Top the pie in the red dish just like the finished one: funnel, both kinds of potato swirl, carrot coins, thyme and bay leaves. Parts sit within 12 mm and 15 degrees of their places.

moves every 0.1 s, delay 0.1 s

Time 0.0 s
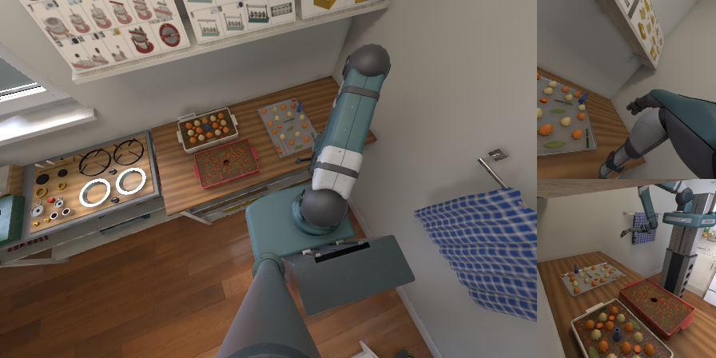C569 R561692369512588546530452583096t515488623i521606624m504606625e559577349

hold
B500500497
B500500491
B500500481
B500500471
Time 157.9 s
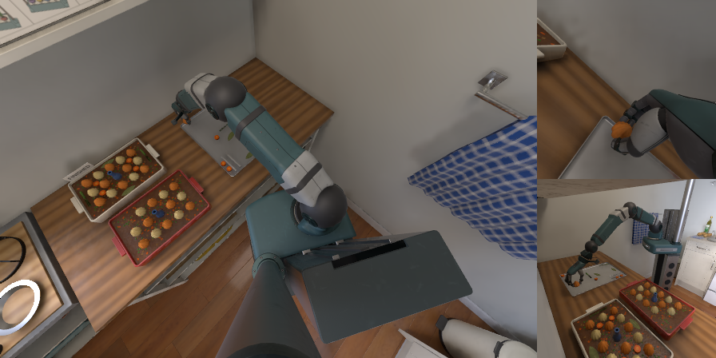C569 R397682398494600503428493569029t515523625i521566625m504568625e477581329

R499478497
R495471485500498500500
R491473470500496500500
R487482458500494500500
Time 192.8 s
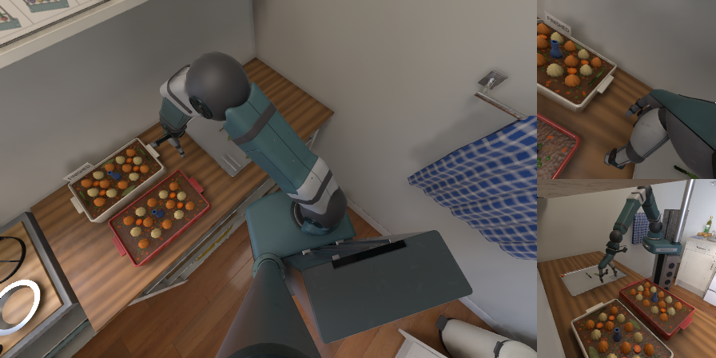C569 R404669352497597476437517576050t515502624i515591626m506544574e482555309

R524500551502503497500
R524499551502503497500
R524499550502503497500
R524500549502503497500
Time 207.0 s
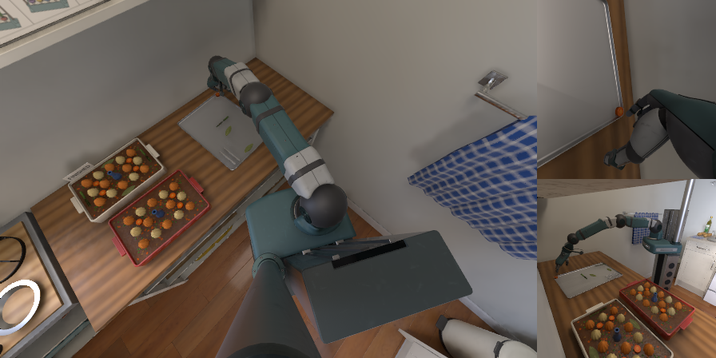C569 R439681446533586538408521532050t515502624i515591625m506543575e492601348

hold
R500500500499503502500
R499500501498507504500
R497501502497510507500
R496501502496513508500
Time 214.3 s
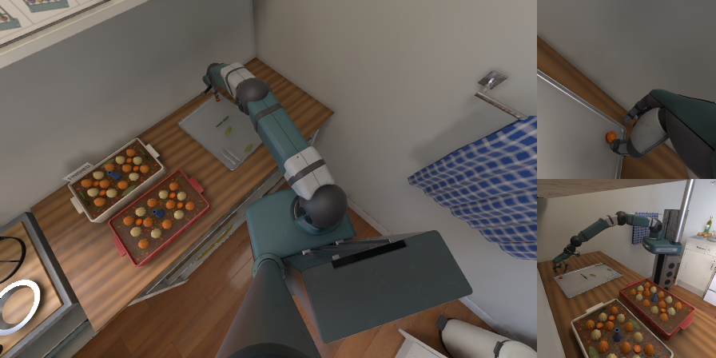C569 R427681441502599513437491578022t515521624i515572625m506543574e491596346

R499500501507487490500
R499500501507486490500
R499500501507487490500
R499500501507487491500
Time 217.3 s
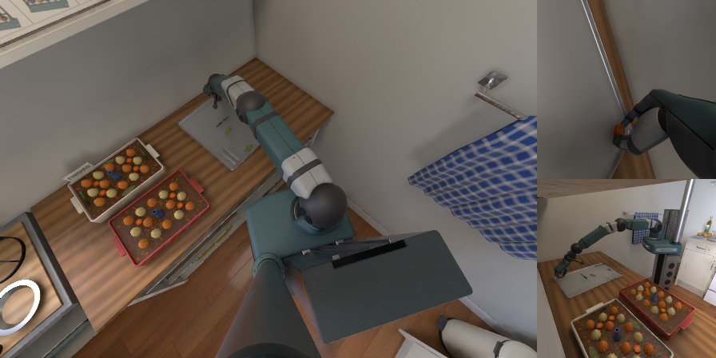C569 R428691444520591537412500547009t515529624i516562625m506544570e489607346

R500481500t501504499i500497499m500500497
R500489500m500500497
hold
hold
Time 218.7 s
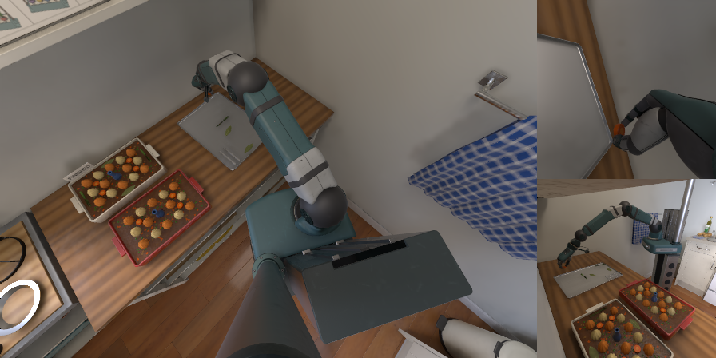C569 R424669429518590539409501540010t515529624i515563625m506544566e488578338

R485500446499493499500t501509498i501491498m500500498
R484500446499492499500t501510497i501490497m500500498
R484500446499492499500
R485500446499492499500t501510498
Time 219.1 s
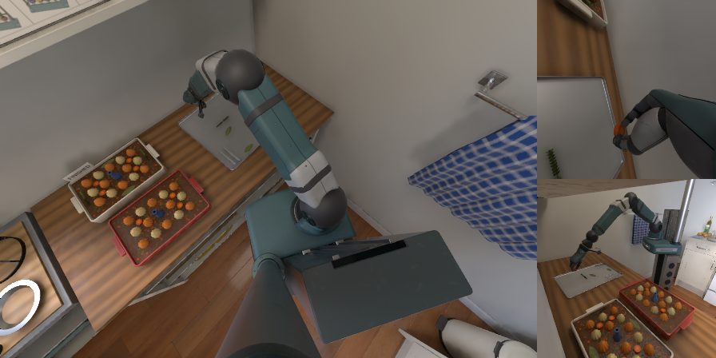C569 R418669406515590540405502530009t515529624i515562625m507545564e486566328

R485500446499492499500
R484500446499491499500
R484501446500491499500
R484501446500490499500
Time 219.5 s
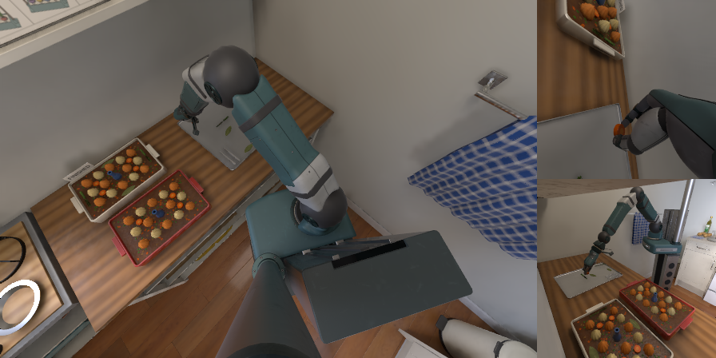C569 R412669383510591541402503518009t515529624i515562625m507545563e484559318

R485500446499490499500t501509498i501492498
R485500445499490499500t501510497i501491497
R485500445499490499500
R484500446499490500500t501509498i501493498
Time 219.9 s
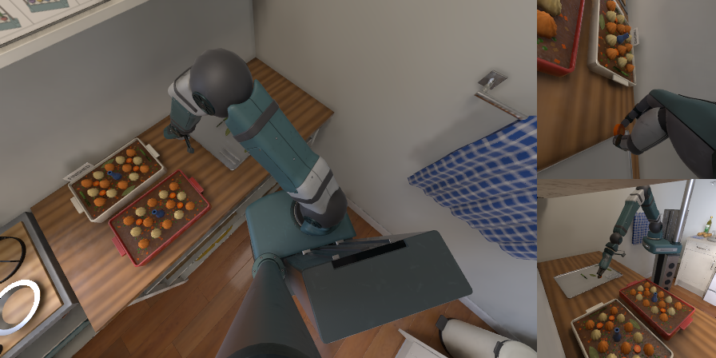C569 R405669360505590542400505503009t515529624i515562625m507545563e482554309

R484500446500490500500t501510498i501491498
R485500445500489499500
R485499445500489499500t501509498i501491498
R485500445499489499500t501509497i501490497
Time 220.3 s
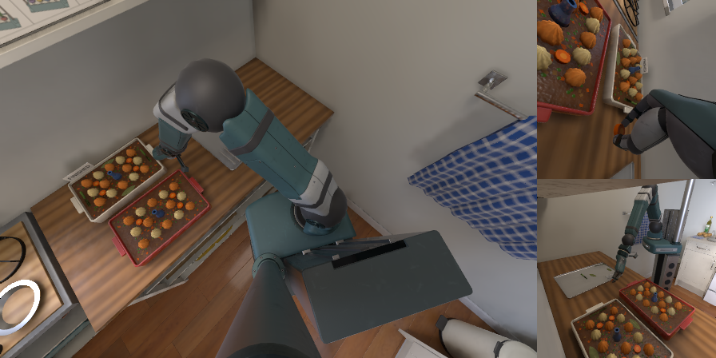C569 R399669338499590543401505487009t515530624i515563626m507545563e480551299

R485500445499489499500t501508498i501491498
R485500445500489499500t501509498i501490497
R485500444500489500500
R485500445500489500500t501509498i501491497
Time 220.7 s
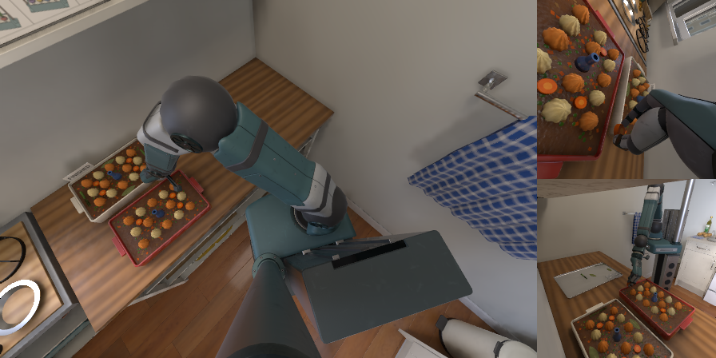C569 R393669315494590542404507471009t515529624i515563626m507545563e477551290

R485500445500489499500t501508498i501493498m500501499
R485500445500489499500t501509497i501492497
R486500445500489500500t501508498i501493498
R486500445500490500500t501507498i501494498
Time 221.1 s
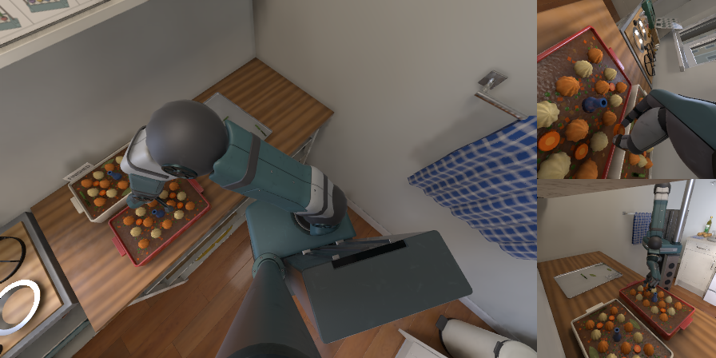C569 R386669292488590541411508456010t515529624i515563625m507545562e475551281

R486502445500490499500t501505499i501495499m500499501
R487506447500490499500t501507498i501493498
R490517458500493500500t501505499i501494499
R493527472500495500500t501504499i501495499m500500502
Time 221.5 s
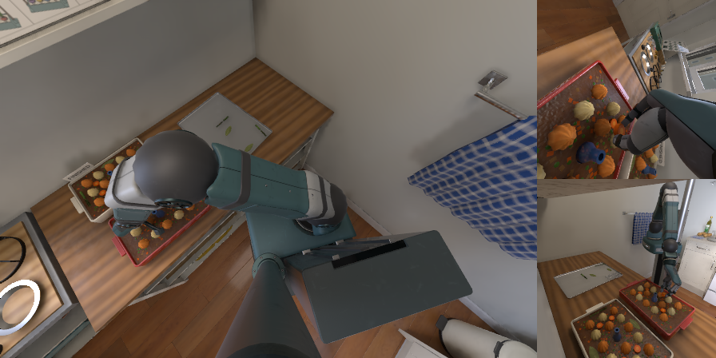C569 R380670270483590539419509443010t515529624i515563625m507545563e471555272

R497529485t501505499i501494499
R499524494t500504499i500495499m500500502
R501517497
R501512498t500503499i500497499
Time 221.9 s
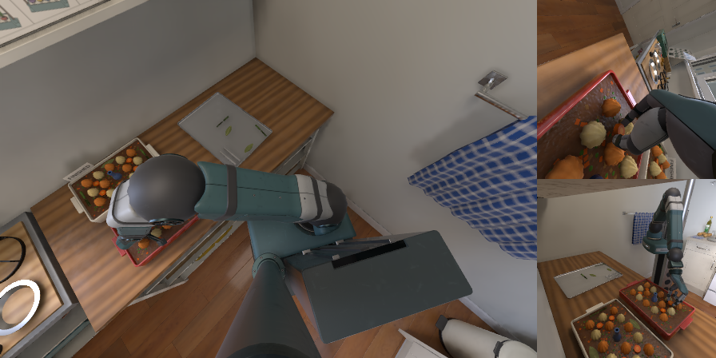C569 R378682262481590538421510439010t516529624i515563626m507545565e465563268

R500507499t500501500i500499500
Rt500499500i500501500m500500499
Rt500497500i500503500
Rt500496500i500504500
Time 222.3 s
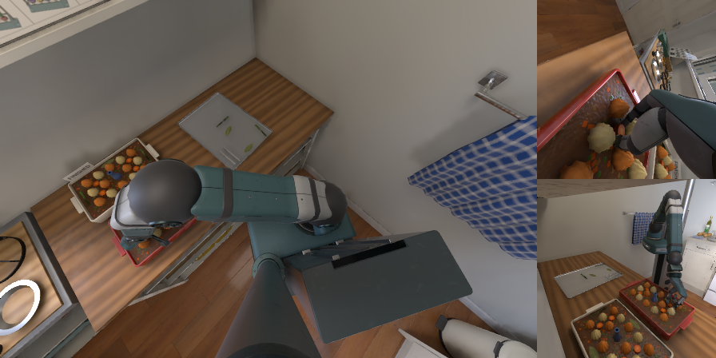C569 R378685262481590538421509439011t515528624i515564626m507544565e464565268

hold
Rt500499500i500503500m500499504
Rm500500504
Rm500500504
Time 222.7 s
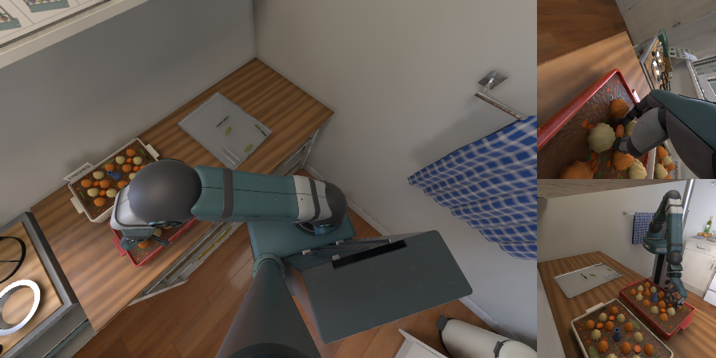C569 R378685262481590538421509439016t515525624i515568626m507544565e464565268

hold
Rm500500502
Rm500500502
hold
R501499500m499500502
R501493500m499500502
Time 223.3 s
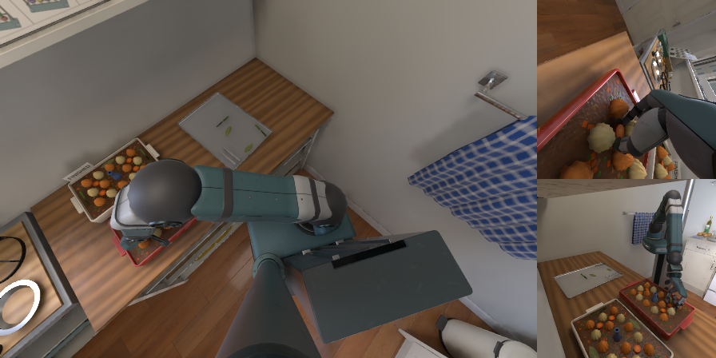C569 R378685262481590538421509439017t515525624i515569626m507544571e464565268

R500486500m500500502
R500480500m500500502
R501477500500500500500m500500502
R500477500
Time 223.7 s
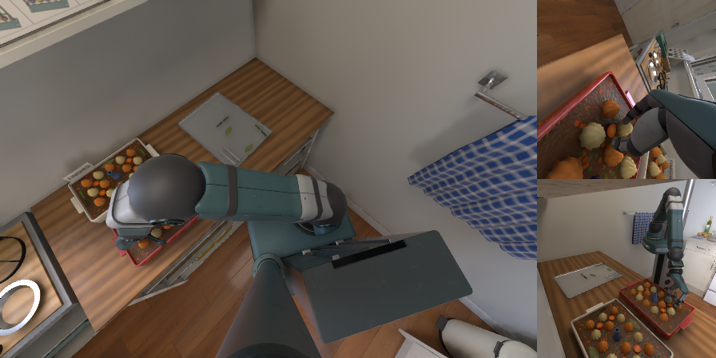C569 R378678262481590538421509439017t515525624i515570626m506544573e466561268

R500481501
R500490501
hold
R500500500
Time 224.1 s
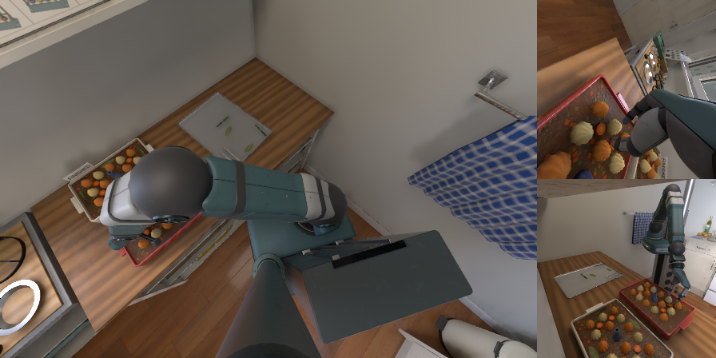C569 R378672262481590538421509439017t515525624i515570626m506543574e470557268

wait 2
Rt500496501i500505501
Rt500485502i499517501
Rt500473501i500528500
Rt500470498i500528497
Rt500477497i501519497
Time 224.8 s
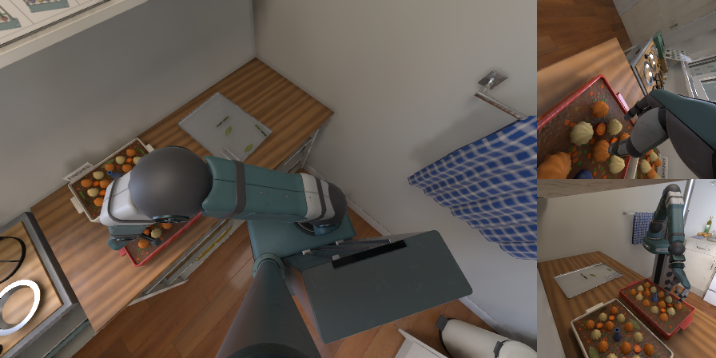C569 R378672262481590538421509439040t515511626i515587627m506544574e470557268

hold
hold
hold
hold
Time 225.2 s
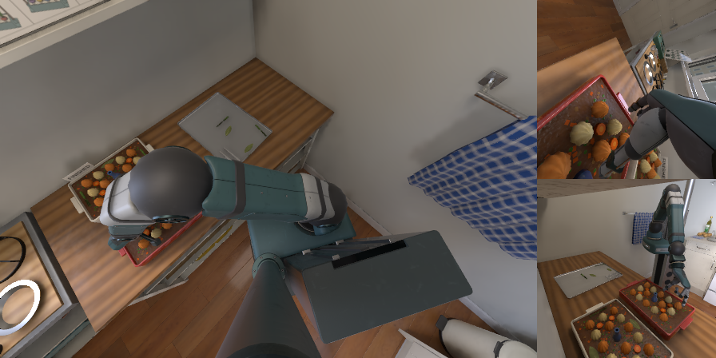C569 R378672262481590538421509439071t515488623i516605624m506544574e470557268

hold
R503495507499502500500t500504501i499496501
R507490516498505500500t500516501i499482498
R513491530497509500500t500516500i500482496
R518496541497512499500t500512496i500484489
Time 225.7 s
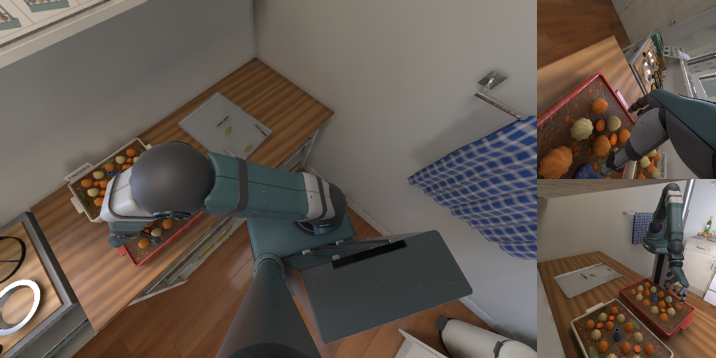C569 R380670265482591538419508442062t515494624i515598624m506544574e471555270

R520499548496514499500t500509490i501487485
R521500550496515500500t500511484i501489489
R522499551496516500500t501510486i502490494
R522499551496516500500t501511492i500498499
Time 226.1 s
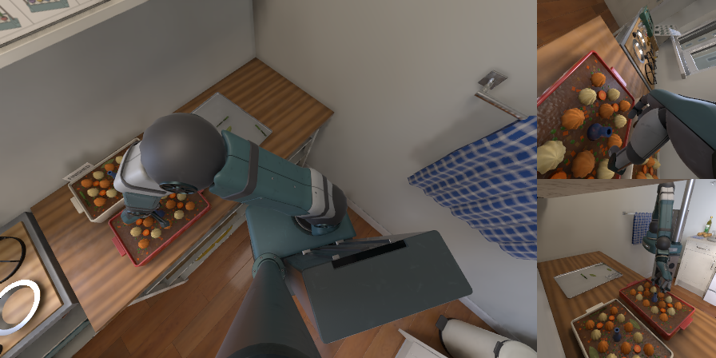C569 R388669284490593535409505459034t516511615i516576609m506544574e475550278

R521499552496516500500t500501500i500499500
R522500552496516500500t500502499i501495499m500500499
R522500552496516500500t500504499i500498500m500500501
R522500552496517500500i500499500
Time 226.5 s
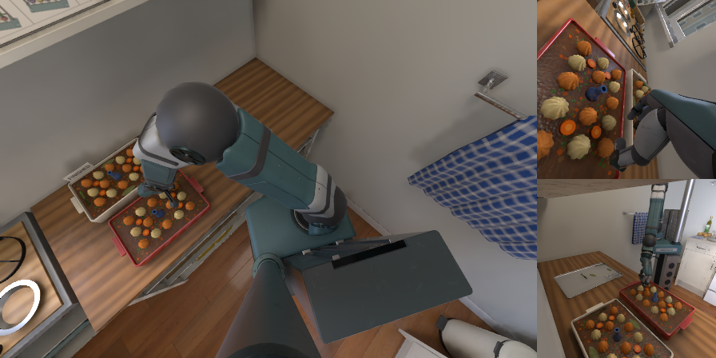C569 R397669304497595530402503481024t516518608i517572608m506544574e480548286

R522500553496517500500t500501499i500499500m500500501
R522500553496517501500t501501500i500501500
R522500552497517501500i500498500m500500499
R522499552497517501500i500501500
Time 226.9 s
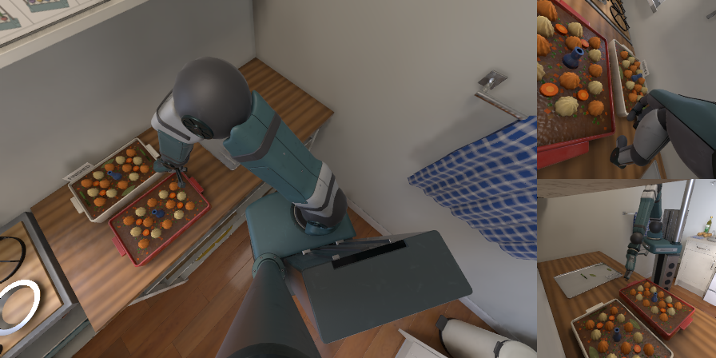C569 R406669325503597524400502506020t516522606i517570607m506544575e483547295

R523499552497517501500
R523500552497517502500
R524500552497517502500
R524500552497516502500m500500501
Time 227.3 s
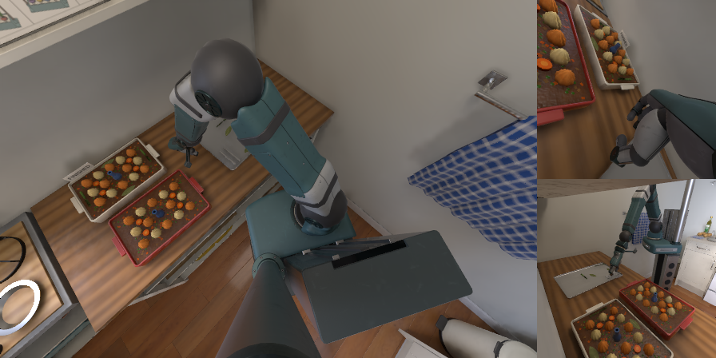C569 R415669347506598517405501531019t517523607i517571607m506544574e487547304

R523500552497516502500
R524499552497516502500
R524499551497516502500
R524500551497516502500
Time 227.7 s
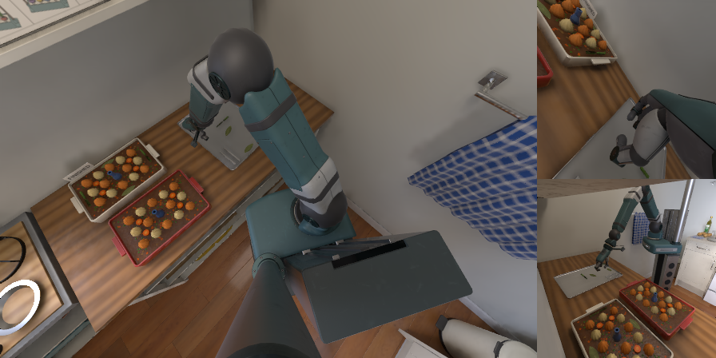C569 R425669368507599510415500553019t517523607i517571607m506544575e491549313

R524500551497515503500
R524500551498515503500
R524500551498514503500
R524503550498514503500
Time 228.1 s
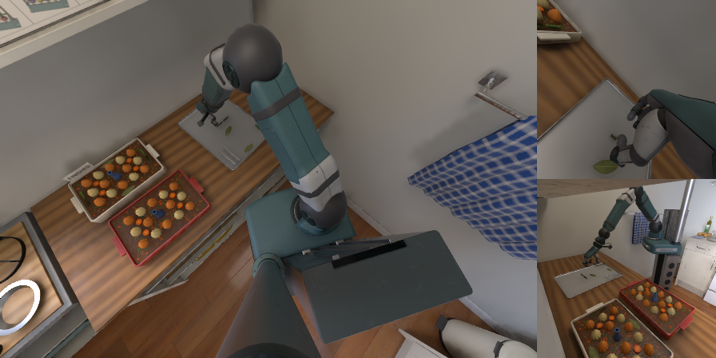C569 R434669389504600504430500571019t517523607i517571607m506544575e495553322

R522513545498513503500
R519525537499510502500
R512532523500506501500
R506532510500503501500
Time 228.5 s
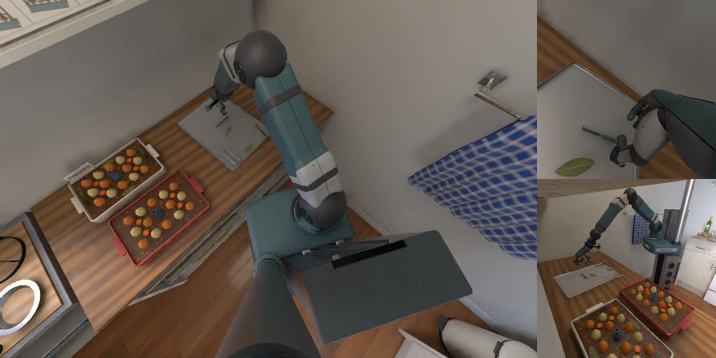C569 R442675407501600500444501583019t517523607i517571607m506544575e497562332

R502526502
R501519501
R501510500
hold
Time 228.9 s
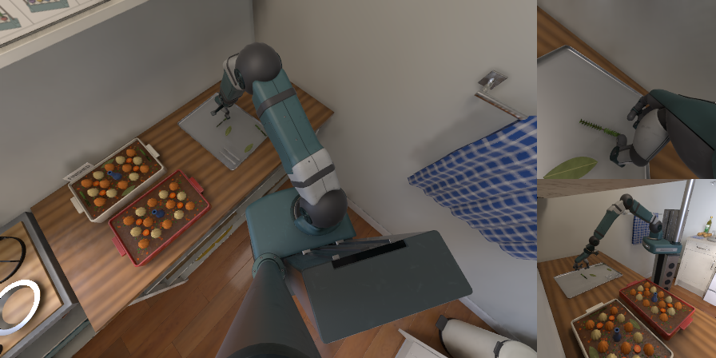C569 R444686410500600499447501585019t517523607i517571607m506544575e495569337

hold
hold
hold
R499510500
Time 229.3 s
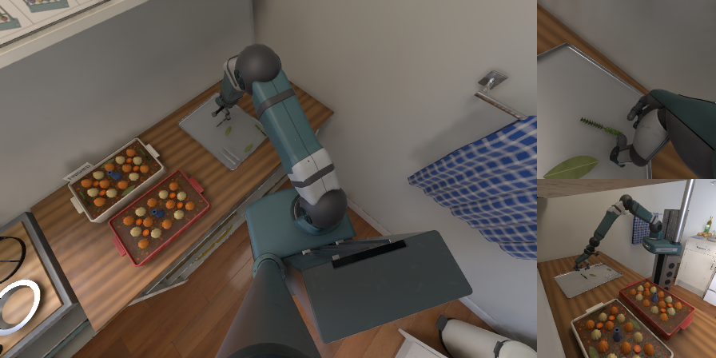C569 R444687410500600500447500584019t517523607i517571607m506544575e495570337

R497519500500499500500
R497522500
R499518500
R500515499
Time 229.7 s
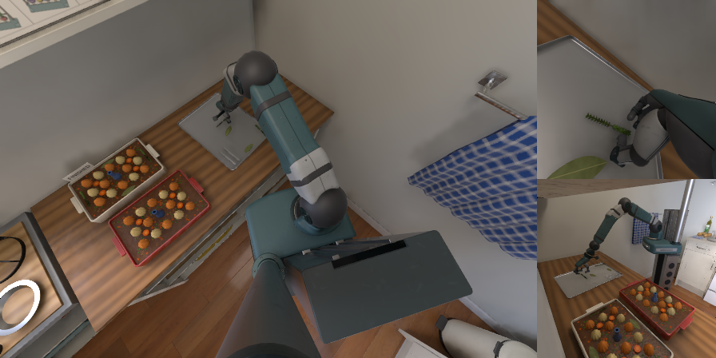C569 R443694410500600499446501584019t517523607i517571607m506544575e494574339

R500512500
R500507500
hold
hold
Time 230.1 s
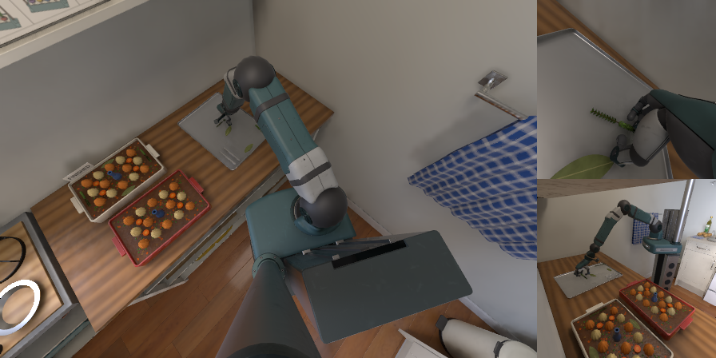C569 R443698410500600500446500584019t517523607i517571607m506544575e493578341

R500501500t500505500i500496501
hold
Ri500496501
Rt500502500i500495501
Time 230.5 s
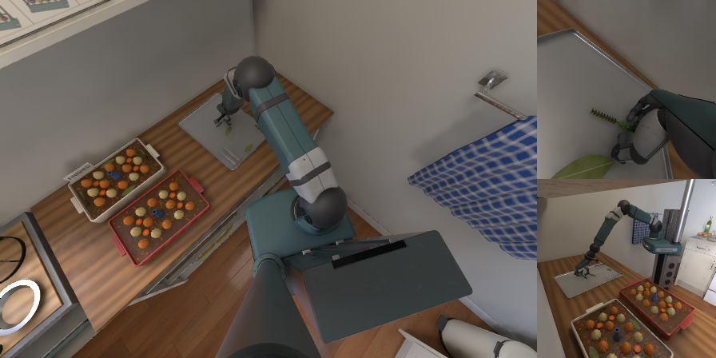C569 R443698410500600500446500584014t517527607i517568607m506544575e493578341

hold
Rt500502500i500495500
Rt501502500i501495500
Rt501503500i501495500
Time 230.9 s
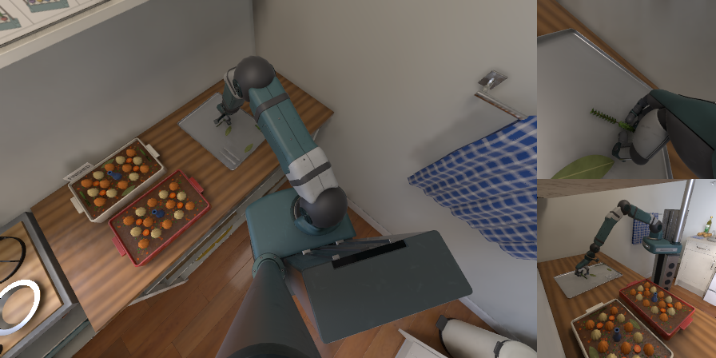C569 R443698410500600500446500584009t517529607i518562608m506544575e493578341

Rt500503500i500495501
Rt500503500i500495501
Rt500504500i501495500
Rt500500499i500499499m500500499
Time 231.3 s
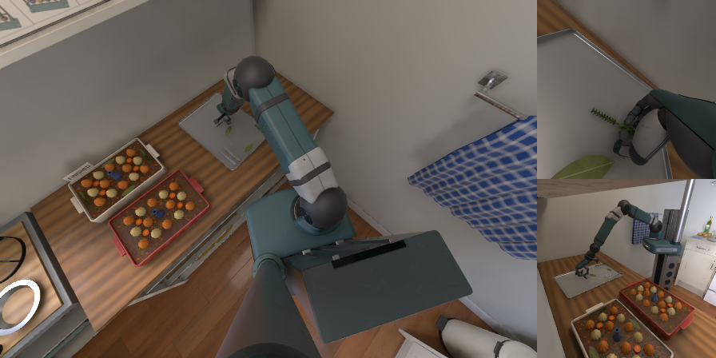C569 R443698410500600500446500584003t518532607i518557608m506543575e493578341

Rt500502498i500498498m500500497
Ri500498498
R501500500t501504498i501497499m500500497
R501497500m500500497
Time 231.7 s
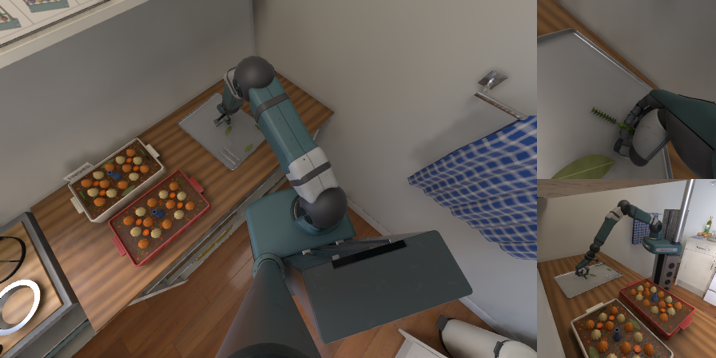C569 R443698410500600500446500584002t518533606i519557607m506544572e493578341

R500493500i500496499m500500497
R500488500i500496499m500500497
R500484500
R500482500i501496498m500500497
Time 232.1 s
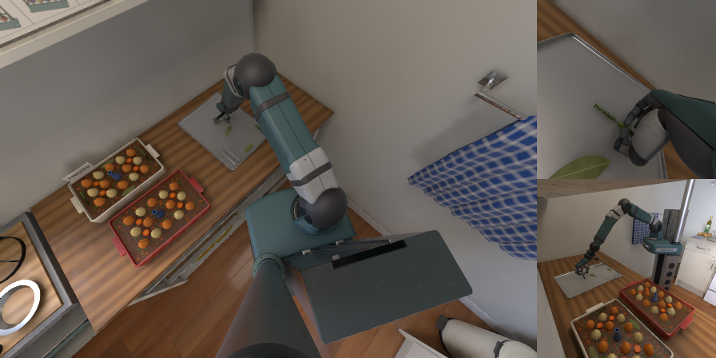C569 R443694410500600500446500584001t518534606i519556608m506544568e493576340

R500484500
R500489500
Rm500501498
hold
